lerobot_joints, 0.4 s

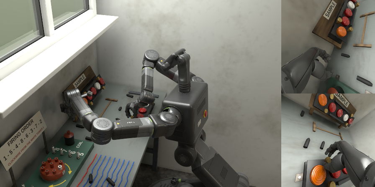R joints 119 4 -106 126 -109 96 -42, 368 16 70, 4 -1 -100, 95 -29 5, 26, tips 15 26 124, 24 67 126, 6 67 125, -10 40 66, -21 39 59. L joints 111 53 -95 83 97 -59 0, 617 278 151, 0 0 -100, -87 50 0, 35, tips 14 -22 124, 24 -72 126, 6 -72 125, -10 -40 66, -22 -39 59. Torso joints 195. Base. Camera -370 1334 1132, 39 -77 -51, -88 -47 2
{"right_j1.pos": 118.6, "right_j2.pos": 4.1, "right_j3.pos": -105.8, "right_j4.pos": 125.5, "right_j5.pos": -108.5, "right_j6.pos": 96.1, "right_j7.pos": -41.8, "right_grip.pos": 27, "right_thumb_x.pos": 14.9, "right_thumb_y.pos": 25.7, "right_thumb_z.pos": 124.5, "right_index_x.pos": 23.8, "right_index_y.pos": 67.1, "right_index_z.pos": 125.7, "right_middle_x.pos": 6.1, "right_middle_y.pos": 66.9, "right_middle_z.pos": 125.3, "right_ring_x.pos": -9.9, "right_ring_y.pos": 40.3, "right_ring_z.pos": 66.4, "right_little_x.pos": -21.0, "right_little_y.pos": 39.2, "right_little_z.pos": 59.4, "left_j1.pos": 111.0, "left_j2.pos": 52.8, "left_j3.pos": -94.6, "left_j4.pos": 82.6, "left_j5.pos": 96.9, "left_j6.pos": -59.3, "left_j7.pos": -0.3, "left_grip.pos": 36, "left_thumb_x.pos": 14.4, "left_thumb_y.pos": -21.7, "left_thumb_z.pos": 123.8, "left_index_x.pos": 23.9, "left_index_y.pos": -71.6, "left_index_z.pos": 125.7, "left_middle_x.pos": 6.3, "left_middle_y.pos": -71.8, "left_middle_z.pos": 125.0, "left_ring_x.pos": -10.0, "left_ring_y.pos": -39.9, "left_ring_z.pos": 65.9, "left_little_x.pos": -21.6, "left_little_y.pos": -38.8, "left_little_z.pos": 59.4, "t1.pos": 194.6, "forward.pos": 0.0, "left.pos": 0.0, "turn_left.pos": 0.0}

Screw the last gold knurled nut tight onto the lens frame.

{"right_j1.pos": 118.7, "right_j2.pos": 4.3, "right_j3.pos": -105.7, "right_j4.pos": 126.5, "right_j5.pos": -108.5, "right_j6.pos": 96.4, "right_j7.pos": -40.8, "right_grip.pos": 26, "right_thumb_x.pos": 15.4, "right_thumb_y.pos": 26.6, "right_thumb_z.pos": 124.5, "right_index_x.pos": 24.1, "right_index_y.pos": 66.8, "right_index_z.pos": 125.0, "right_middle_x.pos": 6.3, "right_middle_y.pos": 67.0, "right_middle_z.pos": 125.3, "right_ring_x.pos": -10.0, "right_ring_y.pos": 40.4, "right_ring_z.pos": 66.5, "right_little_x.pos": -21.3, "right_little_y.pos": 39.2, "right_little_z.pos": 58.8, "left_j1.pos": 111.0, "left_j2.pos": 52.8, "left_j3.pos": -94.6, "left_j4.pos": 82.7, "left_j5.pos": 96.9, "left_j6.pos": -59.4, "left_j7.pos": -0.2, "left_grip.pos": 37, "left_thumb_x.pos": 14.6, "left_thumb_y.pos": -21.6, "left_thumb_z.pos": 123.8, "left_index_x.pos": 23.9, "left_index_y.pos": -71.6, "left_index_z.pos": 125.7, "left_middle_x.pos": 5.5, "left_middle_y.pos": -71.5, "left_middle_z.pos": 125.7, "left_ring_x.pos": -10.0, "left_ring_y.pos": -39.9, "left_ring_z.pos": 65.9, "left_little_x.pos": -21.2, "left_little_y.pos": -39.1, "left_little_z.pos": 58.6, "t1.pos": 194.6, "forward.pos": 0.1, "left.pos": 0.2, "turn_left.pos": 0.0}
